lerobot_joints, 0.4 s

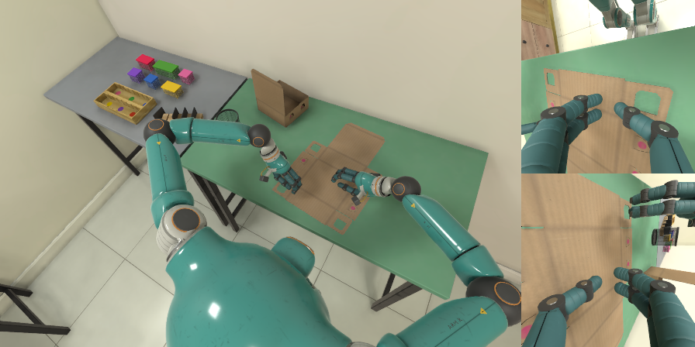R joints 79 47 -73 91 -62 40 133, 487 48 956, 1 79 -61, 2 61 79, 15, tips 0 -17 146, 12 16 147, -12 16 147. L joints 70 80 -66 120 -73 58 139, 382 174 945, -1 -48 -87, 0 87 -48, 15, tips 0 17 146, 12 -16 147, -12 -16 147. Torso joints 482. Base. Camera 9 -126 1811, 35 41 -84, 62 -77 -13
{"right_j1.pos": 79.1, "right_j2.pos": 46.6, "right_j3.pos": -72.9, "right_j4.pos": 91.4, "right_j5.pos": -62.2, "right_j6.pos": 39.8, "right_j7.pos": 133.1, "right_grip.pos": 12, "right_thumb_x.pos": 0.0, "right_thumb_y.pos": -16.8, "right_thumb_z.pos": 145.6, "right_index_x.pos": 11.5, "right_index_y.pos": 15.7, "right_index_z.pos": 146.6, "right_middle_x.pos": -11.5, "right_middle_y.pos": 15.7, "right_middle_z.pos": 146.6, "left_j1.pos": 70.2, "left_j2.pos": 80.0, "left_j3.pos": -66.2, "left_j4.pos": 120.0, "left_j5.pos": -73.0, "left_j6.pos": 57.7, "left_j7.pos": 139.3, "left_grip.pos": 12, "left_thumb_x.pos": 0.0, "left_thumb_y.pos": 16.7, "left_thumb_z.pos": 145.5, "left_index_x.pos": 11.5, "left_index_y.pos": -15.8, "left_index_z.pos": 146.6, "left_middle_x.pos": -11.5, "left_middle_y.pos": -15.8, "left_middle_z.pos": 146.6, "t1.pos": 481.6, "forward.pos": 0.0, "left.pos": 0.0, "turn_left.pos": 0.0}

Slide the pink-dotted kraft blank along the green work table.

{"right_j1.pos": 78.5, "right_j2.pos": 46.4, "right_j3.pos": -73.0, "right_j4.pos": 91.0, "right_j5.pos": -62.2, "right_j6.pos": 39.8, "right_j7.pos": 132.3, "right_grip.pos": 13, "right_thumb_x.pos": 0.0, "right_thumb_y.pos": -17.6, "right_thumb_z.pos": 146.1, "right_index_x.pos": 11.5, "right_index_y.pos": 16.1, "right_index_z.pos": 147.0, "right_middle_x.pos": -11.5, "right_middle_y.pos": 16.1, "right_middle_z.pos": 147.0, "left_j1.pos": 70.1, "left_j2.pos": 79.9, "left_j3.pos": -66.1, "left_j4.pos": 119.7, "left_j5.pos": -72.6, "left_j6.pos": 57.9, "left_j7.pos": 138.6, "left_grip.pos": 12, "left_thumb_x.pos": 0.0, "left_thumb_y.pos": 17.0, "left_thumb_z.pos": 145.6, "left_index_x.pos": 11.5, "left_index_y.pos": -16.0, "left_index_z.pos": 147.1, "left_middle_x.pos": -11.5, "left_middle_y.pos": -16.0, "left_middle_z.pos": 147.1, "t1.pos": 481.6, "forward.pos": -0.2, "left.pos": 0.1, "turn_left.pos": 0.0}
